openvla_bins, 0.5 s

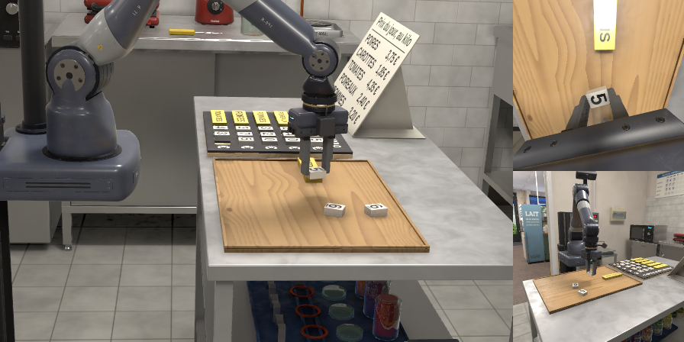R 118 -7 1717, -3 95 31, 93 -9 35, 35. Base. Camera 594, 4 -95 -31

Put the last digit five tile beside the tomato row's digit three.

77 98 206 128 144 133 60 128 128 128
